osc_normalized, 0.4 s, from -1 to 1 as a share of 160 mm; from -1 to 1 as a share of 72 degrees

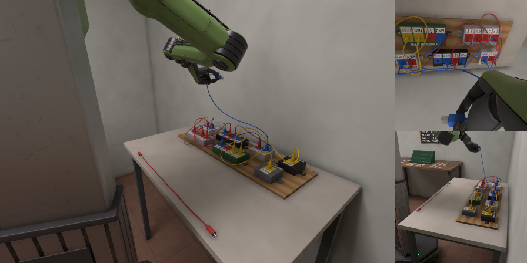R 335 -513 1192, -5 -100 -8, 49 4 -87, 1, tips 13 37 123, 17 61 126, 7 46 63, -10 38 59. Base. Camera -498 -238 1258, 91 -20 -36, -22 -97 -2

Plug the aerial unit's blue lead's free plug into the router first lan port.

[0.000, 0.000, 0.000, 0.000, 0.000, 0.000, 1.00, 0.000, 0.000, 0.000, 0.000, 0.000, 0.000, 0.000, 0.000, 0.000, 0.000, 0.000, 0.000, 0.060, 0.000, 0.003]
